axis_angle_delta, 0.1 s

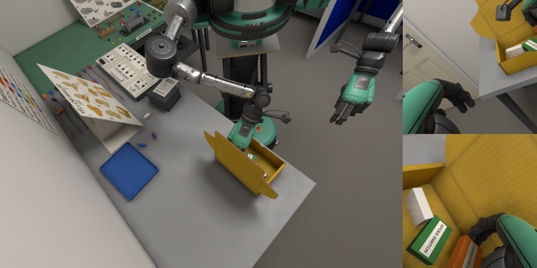R 499 -89 868, -9 -16 -98, 88 -48 0, 57, tips 15 11 124, 24 83 125, 6 83 125, -10 43 56, -22 42 51. L 439 242 967, 13 -6 -99, -88 46 -15, 60, tips 15 -9 124, 24 -84 125, 6 -84 125, -10 -40 66, -22 -39 60. Base. Camera 810 -163 1559, -49 -9 -87, 3 99 -12

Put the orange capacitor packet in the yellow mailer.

right position: 0.1 -0.1 -2.6; rotation: 0.30 -0.95 -0.03 0.2; gripper: 4.2; thumb: 0.1 1.5 -0.1; index: 0.0 -0.6 0.0; middle: 0.0 -0.7 -0.1; ring: 0.0 0.0 0.0; little: 0.1 -0.1 0.0
left position: 0.0 0.0 0.0; gripper: 6.0; thumb: 0.0 0.0 0.0; index: 0.0 0.0 0.0; middle: 0.0 0.0 0.0; ring: 0.0 0.0 0.0; little: 0.0 0.0 0.0
base: 0.0 0.0 0.0
